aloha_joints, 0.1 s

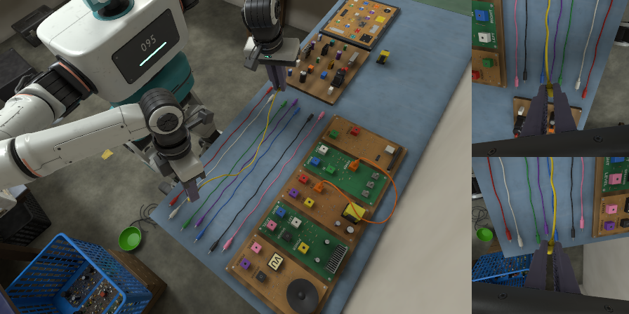R joints 125 41 -114 112 -76 90 -8, 431 -223 170, 11 -21 -97, 95 -27 16, 10. L joints 117 36 -104 109 -78 94 -6, 434 184 171, 11 20 -97, -96 -23 -16, 10. Torso joints 296. Base. Camera 681 -287 745, -34 32 -89, 81 58 -10
[2.050, 0.626, -1.811, 1.910, -1.367, 1.649, -0.097, 0.08, 2.190, 0.708, -1.986, 1.954, -1.326, 1.563, -0.144, 0.08, 0.296, 0.000, 0.000, 0.000]

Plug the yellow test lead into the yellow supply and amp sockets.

[2.062, 0.612, -1.750, 1.845, -1.342, 1.585, -0.048, 0.00, 2.212, 0.745, -1.949, 1.888, -1.307, 1.508, -0.149, 0.00, 0.295, 0.000, 0.000, 0.000]
